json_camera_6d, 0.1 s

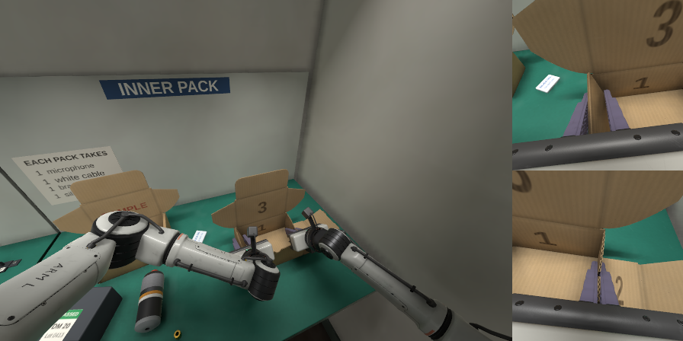R 133 243 684, -27 21 94, 93 -19 31, 3. L -58 253 616, -28 7 96, 93 -21 29, 27. Base. Camera 590, 0 -85 -53
{"right": {"position": [0.133, 0.243, 0.684], "rotation": [-0.244, -0.960, 0.140, 0.932, -0.193, 0.306], "gripper": 0.003}, "left": {"position": [-0.058, 0.253, 0.616], "rotation": [-0.221, -0.975, 0.007, 0.933, -0.209, 0.292], "gripper": 0.027}, "base": [0.000, 0.000, 0.000]}

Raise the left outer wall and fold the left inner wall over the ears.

{"right": {"position": [0.133, 0.244, 0.686], "rotation": [-0.248, -0.958, 0.144, 0.933, -0.196, 0.303], "gripper": 0.000}, "left": {"position": [-0.066, 0.265, 0.622], "rotation": [-0.201, -0.979, 0.016, 0.934, -0.187, 0.304], "gripper": 0.018}, "base": [0.000, 0.000, 0.000]}
